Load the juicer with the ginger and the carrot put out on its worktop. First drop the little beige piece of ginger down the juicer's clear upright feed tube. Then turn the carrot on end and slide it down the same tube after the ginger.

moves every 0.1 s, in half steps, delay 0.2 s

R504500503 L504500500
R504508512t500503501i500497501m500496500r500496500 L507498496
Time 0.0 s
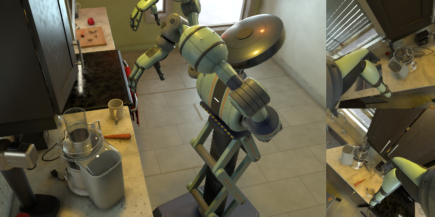C540 R484638559500600501411500455096t515488623i521606624m504606625r487607622e543640627 L488645460500600499589501545096t515512623i521394624m504394625r487393622e568627419

R504520525t500507501i500493501m500493500r500493500 L512498489
R498540539498502501500t500510501i500490501m500490500r500490500 L520498478
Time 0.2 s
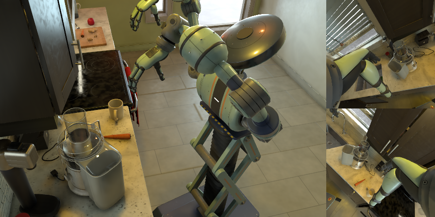C540 R484639560500600501411500455096t515488623i521605624m504605625r487606622e542641628 L488645460500600499589500545096t515512623i521394624m504394625r487393622e568627418

R488562551498504501500t500511500i500490500m500489500r500490500 L529500465
R473580552496510502500t500510500i500490500m500489500r500490500 L538500451
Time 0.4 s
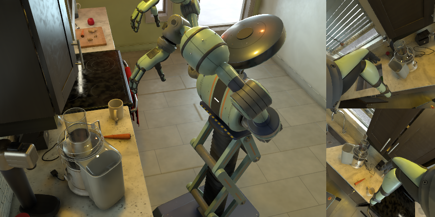C540 R483643563500600500411500455089t515495624i521598626m504599625r488599622e541646631 L490645457500600499589500545096t515512623i521394624m504394625r487393622e569627416

R461588543495516503500t500510500i500490500m500489500r500490500 L544500441
R450590530493522504500t500511500i500490500m500490500r500489500e457570521 L549498434e533524451
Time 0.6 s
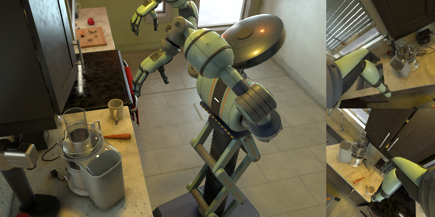C540 R481649568500600499410499457078t515500624i521593625m504594625r488594622e540650634 L492645454500600499589501545096t515512623i521394624m504394625r487393622e571628414

R446592522493528504500t500506500i500496500m500495500r500495500e462564513 L551498430e536524452
R446592517492532502500t500504500i500496500m500495500r500495500e468550508 L552498432e534528453
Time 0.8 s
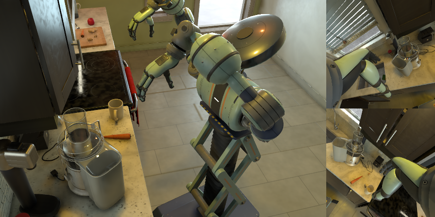C540 R474661572498600496406497465062t515508624i521585626m504585625r488586622e534666640 L498645445500600499589501545096t515512623i521394624m504394625r487393622e578631406

R442590515492534502500t500504500i500497500m500498500e480532504 L550498436e530530457
R438588510492536502500t501519498i500489499m500494499 L545498443e524528465
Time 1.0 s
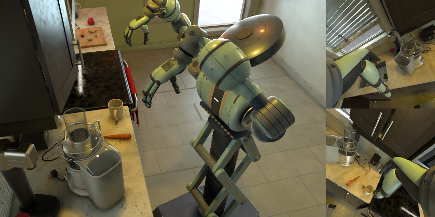C540 R468671573497600493403495476057t515511624i521583626m504583625r488583622e531673641 L503645438500600499589501545096t515512623i521394624m504394625r487393622e584633400

R434588508494536501500t500501500i500499500m500499500 L539498450
R434586503494534501500 L528498463
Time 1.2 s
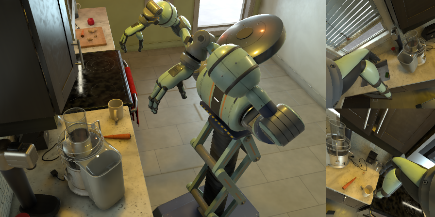C540 R463678574496599491401494485053t515513624i521581626m504581625r488582622e532674642 L507645432500600499589501545096t515512623i521394624m504394625r487393622e586634398

R430588500495534498500 L517500477
R429590499496534497500 L509500491
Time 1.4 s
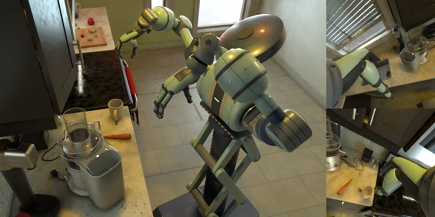C540 R454689573494599488400494501048t515517624i521579625m504580625r488581622e532674642 L511644426500600499589501545096t515512623i521394624m504394625r487393622e592638394

R429588499498532496500t500499500e389562470
R430588496498530496500
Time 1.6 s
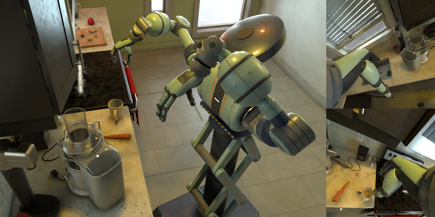C540 R448696573494599487401495511052t515514624i521580626m504580625r488581622e530674641 L512645425500600499589501545096t515512623i521394624m504394625r487393622e592638393

R433588492500530496500
R434586487502532495500
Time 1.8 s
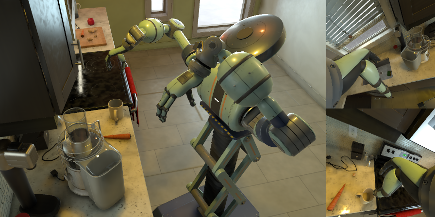C540 R438708572494599487403498525052t515513624i521580626m504580625r488581622e517680638 L512645425500600499589500545096t515512623i521394624m504394625r487393622e593639393

R436588482502532495500 L503498501
R440592475503530494500
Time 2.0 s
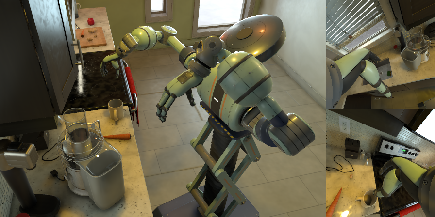C540 R430717570495599488407499536052t515513624i521580626m504580625r488581622e506693633 L512645425500600499589500545096t515512623i521394624m504394625r487393622e593638393

R442592472507528492500
R444590466509528491500e423576400
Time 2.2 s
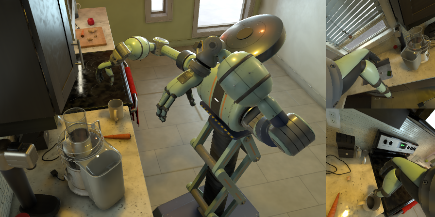C540 R425724568495599489410501543052t515513624i521580626m504580625r488581622e501700629 L512645425500600499589500545096t515512623i521394624m504394625r487393622e593638393

R447588463510528493500e429542404
R448586457510526493500e434524404
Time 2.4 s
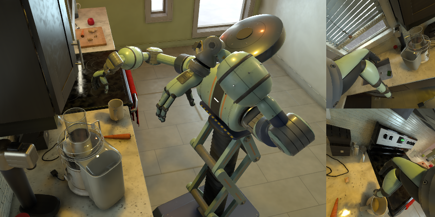C540 R418734565498600492415502552052t515513624i521580626m504580625r488581622e494710621 L512645425500600499589500545096t515512623i521394624m504394625r487393622e593638393

R452586455511524494500e435516398
R456586451511522494500e441508396
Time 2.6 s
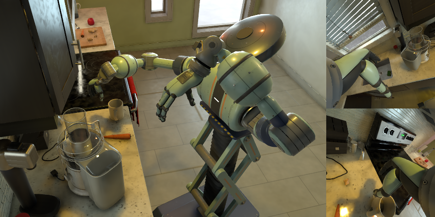C540 R411746559501600496422503563052t515513624i521580626m504580625r488581622e485715609 L512645425500600499589500545096t515512623i521394624m504394625r487393622e593638393

R459588447511518494500e445504391
R462582445508514498500e453510389
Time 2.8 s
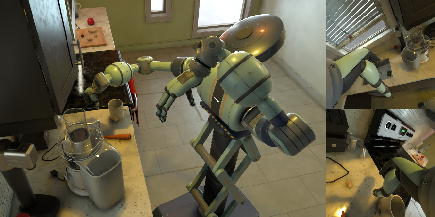C540 R406755554503600500428502569052t515513624i521580626m504580625r488581622e479715600 L512645425500600499589500545096t515512623i521394624m504394625r487393622e593638393

R469578444504508500500
R478564453502504499500
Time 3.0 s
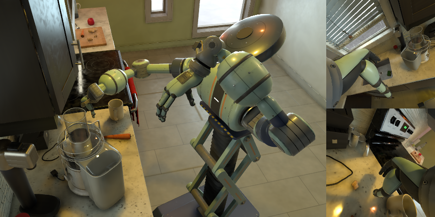C540 R401765548505600504432501573052t515513624i521580626m504580625r488581622e475716591 L512645425500600499589500545096t515512623i521394624m504394625r487393622e593638393

R488546468
R496524484
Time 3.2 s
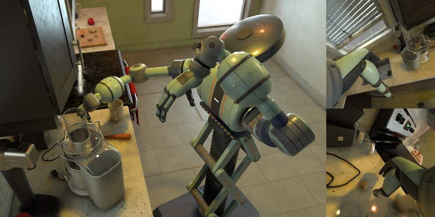C540 R398772542506600505433500574052t515513624i521580626m504580625r488581622e473718583 L512645425500600499589500545096t515512623i521394624m504394625r487393622e593639393

R502508495
hold
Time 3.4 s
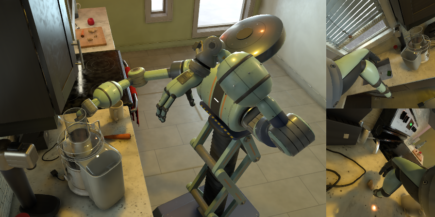C540 R397775540506600505433500574052t515513624i521580626m504580625r488581622e473720580 L512645425500600499589500545096t515512623i521394624m504394625r487393622e593638393

hold
hold
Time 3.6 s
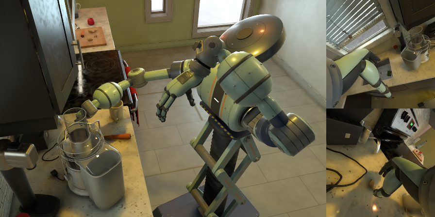C540 R397775540505600505433500574052t515513624i521580626m504580625r488581622e473720580 L512645425500600499589500545096t515512623i521394624m504394625r487393622e593638393

hold
R505498502
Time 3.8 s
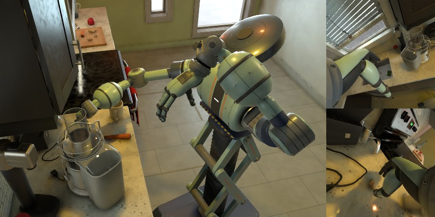C540 R397775540505600505433500574052t515513624i521580626m504580625r488581622e473720580 L512645425500600499589500545096t515512623i521394624m504394625r487393622e593638393

R506496503 L506498503
R506496503
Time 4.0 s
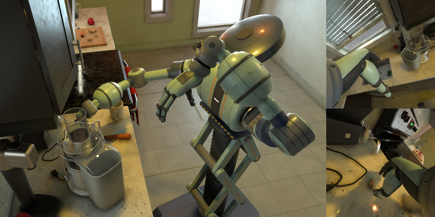C540 R397775540505600505433500574052t515513624i521580626m504580625r488581622e473720580 L512645425500600499589500545096t515512623i521394624m504394625r487393622e593638393

hold
hold
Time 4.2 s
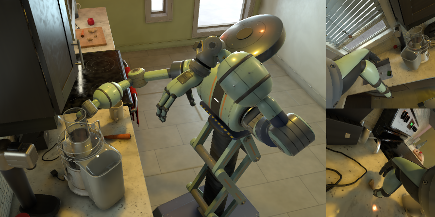C540 R397775540505600505433500574052t515513624i521580626m504580625r488581622e473720580 L512645425500600499589500545096t515512623i521394624m504394625r487393622e593638393

hold
R502502499r500499500
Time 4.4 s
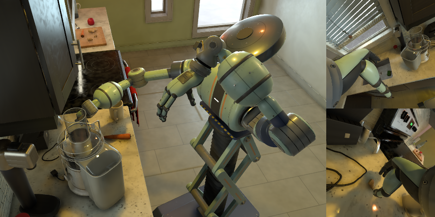C540 R397775540505600505433500574052t515513624i521580626m504580625r488581622e473720580 L512645425500600499589500545096t515512623i521394624m504394625r487393622e593638393

R497516495t500505500i500497500m500498500
R495532491t500501500i500499500m500499500r500499500 L504498503
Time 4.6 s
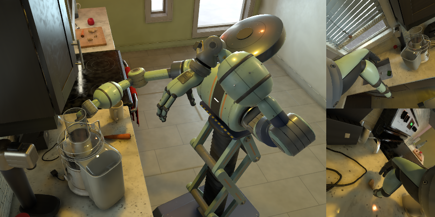C540 R397775540505600505433500574052t515513624i521580626m504580625r488581622e473720580 L512645425500600499589500545096t515512623i521394624m504394625r487393622e593638393

R499540494t500505500i500497500m500498500
R502538499501500502500t500499500i500501500m500501500
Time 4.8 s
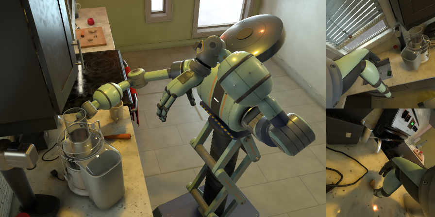C540 R396779539506600505433500574049t515516624i521579626m504579625r488580622e473721578 L512645425500600499589500545096t515512623i521394624m504394625r487393622e593638393

R503532501m500501500
R505524502t500501500i500497500m500498500r500498500
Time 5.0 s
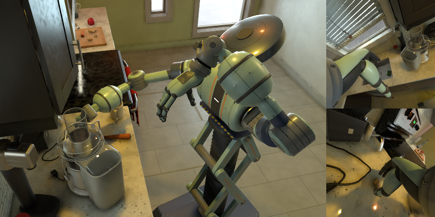C540 R396783539505600505433500574047t515517624i521578626m504579625r488580622e473723576 L512645425500600499589500545096t515512623i521394624m504394625r487393622e593638393

R506512503500502500500t500506500i500493500m500494500r500494500
R505502502500504500500t500509500i500490500m500490500r500491500
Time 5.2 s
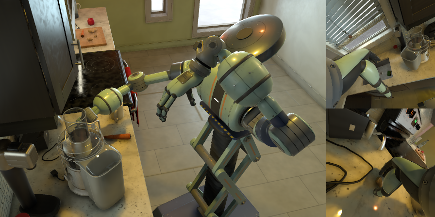C540 R396786539505600505433500574048t515516624i521579626m504579625r488580622e473724576 L512645425500600499589500545096t515512623i521394624m504394625r487393622e593638393

R504500500t500511500i500489500m500489500r500490500
Rt500511500i500488500m500489500r500489500
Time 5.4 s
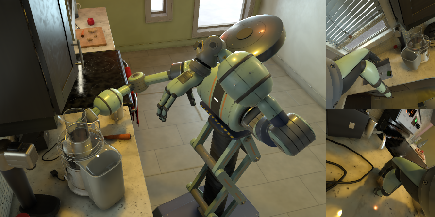C540 R396786539505600505434499575038t515521624i521574626m504574625r488575622e473724575 L512644425500600499589500545096t515512623i521394624m504394625r487393622e593638393

Rt500510500i500487500m500489500r500489500
Rt500506500i500493499m500495500r500495500
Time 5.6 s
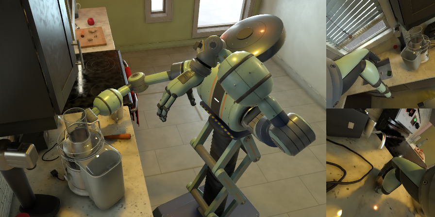C540 R396786539505600505434499575028t515526624i521569626m504568625r488570622e473724575 L512644425500600499589500545096t515512623i521394624m504394625r487393622e593638393

Rt500501499i500495498m500499499r500495500
Rt501508497i500494497m500499498r500496500
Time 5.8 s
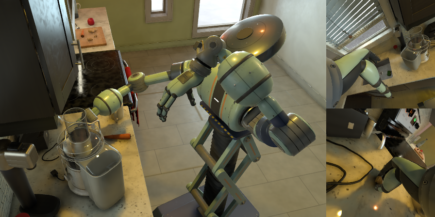C540 R396786539505600505434499575021t515528625i521566627m504563626r488563622e473724575 L512644425500600499589500545096t515512623i521394624m504394625r487393622e593638393

Rt502515495i499491497m500497498
Rt502517495i499490498m500496499
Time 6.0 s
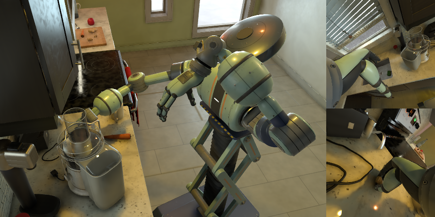C540 R396786539505600505434499575021t515528625i521565626m504563625r488560622e473724575 L512645425500600499589500545096t515512623i521394624m504394625r487393622e593638393

Ri499490497
hold
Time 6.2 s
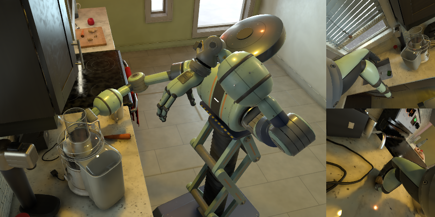C540 R396787539505600505434499575020t515529624i521565625m504563625r488559622e473724575 L512645425500600499589500545096t515512623i521394624m504394625r487393622e593638393

R505496502i500489497
R505478502
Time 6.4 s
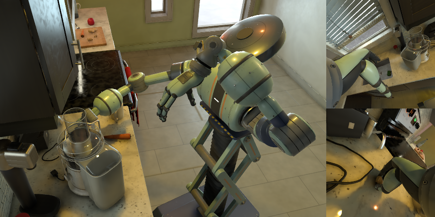C540 R396786539505600505434499575020t515530624i521565626m504563625r488558622e473724575 L512645425500600499589500545096t515512623i521394624m504394625r487393622e593638393

R505454504t501513497i500491498
R503426510499500503500t501510497i499492498m500497499
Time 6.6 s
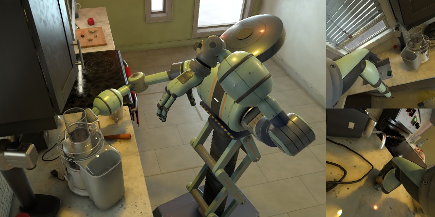C540 R396785539505600505434499575019t515530624i521565626m504563625r488558622e473723575 L512645425500600499589500545096t515512623i521394624m504394625r487393622e593638393

R506406515497498504500e488458506
R509396518498496505500e490448516
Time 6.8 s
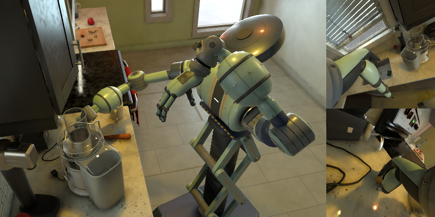C540 R396778539504600505434499575020t515529624i522565626m504563625r488558622e472720578 L512645425500600499589500545096t515512623i521394624m504394625r487393622e593638393

R514392518498494510500t501512497
R522394507496492513500t501511498
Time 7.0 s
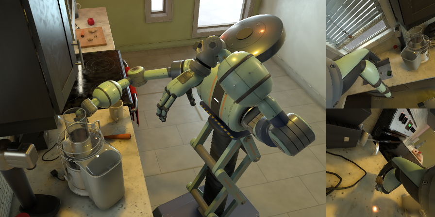C540 R397767541502600504433498574020t515529624i521565626m504563625r488558622e472714583 L512644425500600499589500545096t515512623i521394624m504394625r487393622e593638393

R529392496495492516500
R536396483494494519500t502512497e497458511
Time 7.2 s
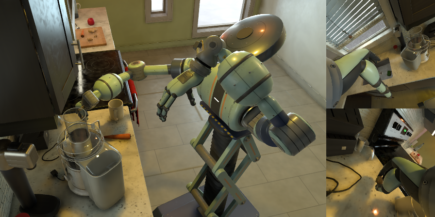C540 R398756542497600503431496572020t515529624i521565626m504563625r488558622e473710588 L512644425500600499589500545096t515512623i521394624m504394625r487393622e593638393

R540402472492494520500t502514495i500491497m501496498e495458503
R543406466491496518500t502513496e493452495
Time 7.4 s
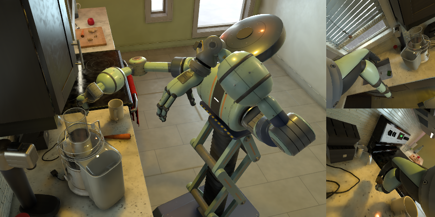C540 R401745540490599501430492571020t515529625i521565626m504563625r488558622e473705592 L512645425500600499589500545096t515512623i521394624m504394625r487393622e593638393

R545408461490500516500t502514496e490448485
R547410457488502515500t502515495i499490497e487444475
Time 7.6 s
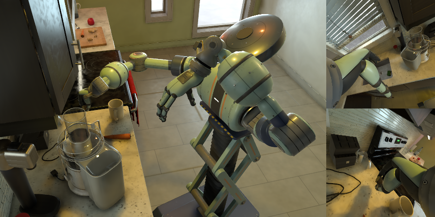C540 R405737537484599498429490570020t515530624i521565626m504563625r488558622e474703594 L512645425500600499589500545096t515512623i521394624m504394625r487393622e593638393

R549414452488504515500t502513497i499491498e488438468 Le483500498
R550416449489506513500t502510497i499493498m500497499e489428461
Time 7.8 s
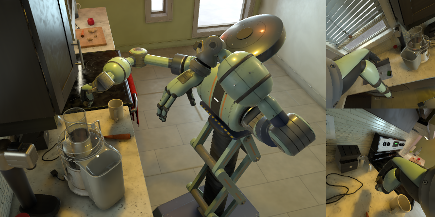C540 R410725532477597493430488571019t515530624i522564625m504563625r488558622e473694594 L512645425500600499589500545096t515512623i521394624m504394625r487393622e593638393

R554420447489510513500e489426449
R554420444488514511500t501511497i499492498e492426441
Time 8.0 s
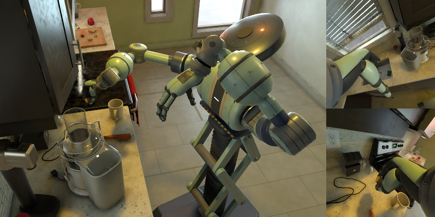C540 R415716526471595490433488573020t515529624i521565626m504563625r488558622e473686592 L512645425500600499589500545096t515512623i521394624m504394625r487393622e593638393

R553420443488516511500e495420435
R553422441487518509500e500418428
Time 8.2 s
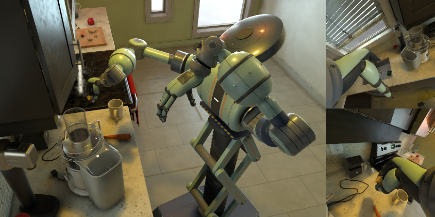C540 R420708520466593487437488577020t515529624i521565626m504563625r488558622e473677588 L512644425500600499589500545096t515512623i521394624m504394625r487393622e593638393

R552422439485520510500e508414421
R550426436487524509500e516412410
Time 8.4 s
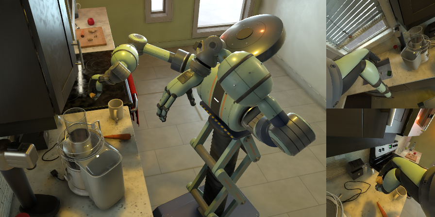C540 R425700514462591485443489581020t515529624i521565626m504563625r488558622e473668582 L512644425500600499589500545096t515512623i521394624m504394625r487393622e593638393

R546428428487528509500e525412397
R538430421486530507500e534416385
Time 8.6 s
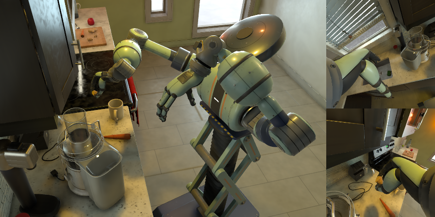C540 R430692507457589484450492586020t515529624i521565626m504563625r488558622e475658575 L512645425500600499589500545096t515512623i521394624m504394625r487393622e593638393

R529434417488532506500t502512497e542428374
R513442412488534506500t502514496i500491497e536460362
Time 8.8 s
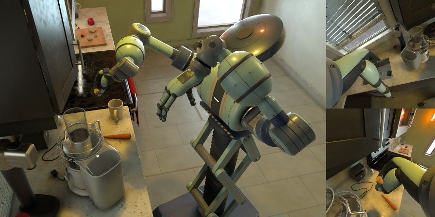C540 R434684499452587485461495592020t515529624i521565626m504563625r488558622e480648564 L512645425500600499589500545096t515512623i521394624m504394625r487393622e593638393

R497456409488532506500t502515496i500490497m500496499e528492355
R477478417490526503500e521518358
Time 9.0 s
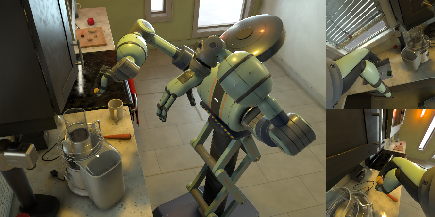C540 R435679492449585487470497595020t515529624i521565626m504563625r488558622e482644558 L512645425500600499589500545096t515512623i521394624m504394625r487393622e593638393

R464492431494522501500
R460504444495516503500
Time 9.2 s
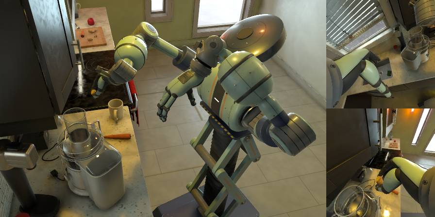C540 R432674480446584490483501599019t515530624i522564626m504563625r488558622e488641539 L512644425500600499589500545096t515512623i521394624m504394625r487393622e593638393

R462510457496510502500
R463514468498506501500e511576397
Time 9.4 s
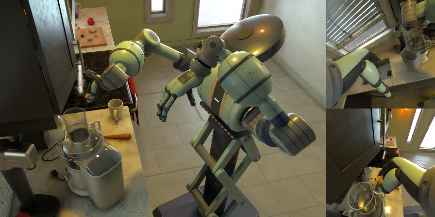C540 R427674473445583492490503599019t515530624i522564626m504563625r488558622e490645527 L512645425500600499589500545096t515512623i521394624m504394625r487393622e593638393

R470516477499504503500e511578409
R478520489e513570421
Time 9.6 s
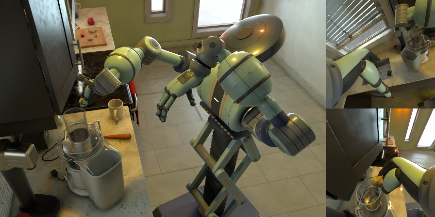C540 R423675468445583493493503600019t515530624i522564626m504563625r488558622e491650519 L512645425500600499589500545096t515512623i521394624m504394625r487393622e593638393

R491512500500500500500t502513497i499491498e511550444
Rt501510497i499493498e509536461
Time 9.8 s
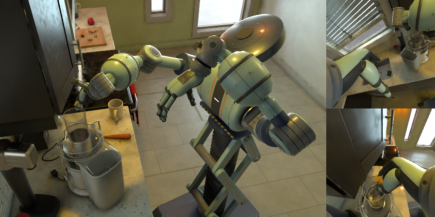C540 R419677466444583494494503600019t515530624i522564626m504563625r488558622e491655514 L512645425500600499589500545096t515512623i521394624m504394625r487393622e593638393

R510502511498500501500
Ri499492498m500497499
